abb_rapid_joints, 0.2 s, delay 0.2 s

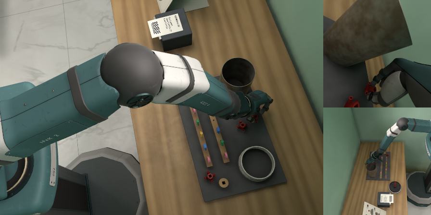R joints -6 68 85 -15 -32, 712 63 50, 20 -30 -93, 85 52 1, 15, tips 15 26 125, 22 53 125, 5 60 108. Torso joints 791. Base. Camera 418 -187 945, 1 36 -93, 97 -22 -8
MoveAbsJ [-6.0,68.0,84.7,-15.1,-32.4], vmax, fine, tool0;
g_MoveTo 15.2;
Set_thumb [14.7,26.2,125.0];
Set_index [22.0,52.6,124.8];
Set_middle [4.5,60.3,107.5];
Set_torso [790.6];
Set_base [0.0,0.0,0.0];

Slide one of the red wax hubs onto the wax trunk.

MoveAbsJ [-5.9,67.5,84.9,-14.7,-32.5], vmax, fine, tool0;
g_MoveTo 0.4;
Set_thumb [15.8,30.8,124.3];
Set_index [21.2,48.3,123.1];
Set_middle [4.7,60.2,107.0];
Set_base [-0.1,0.0,0.0];
